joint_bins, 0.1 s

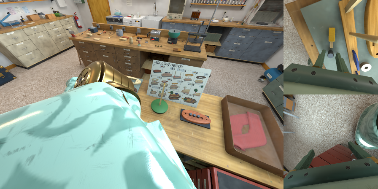R joints -39 0 8 104 19 -101 36, 16 -340 734, -37 -26 -89, 9 94 -31, 110. L joints -47 15 80 76 83 -100 60, -173 636 876, 0 0 -100, 92 38 0, 34. Torso joints 448. Base. Head 69 48. Camera 61 73 1484, 24 62 -75, 93 -36 0

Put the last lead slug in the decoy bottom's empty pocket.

128 128 128 128 128 128 128 255 128 128 128 128 128 128 128 8 128 128 128 128 128 128
